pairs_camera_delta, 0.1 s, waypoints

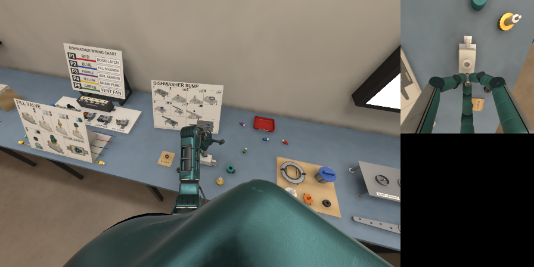R 10 94 852, 0 58 81, -66 61 -44, 6, tips 0 -11 152, 11 6 152, -10 6 152. Base. Head -49 54. Camera 1678, 0 -58 -81

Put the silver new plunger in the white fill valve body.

position x=+16 y=+5 z=+4 rotation rx=+0.0 ry=+0.4 rz=+0.7 grip=-6 thumb thumb_x=+0 thumb_y=+11 thumb_z=-6 index index_x=-14 index_y=-8 index_z=-9 middle middle_x=+15 middle_y=-8 middle_z=-9 | base forward=+0 left=+0 turn_left=+0.0
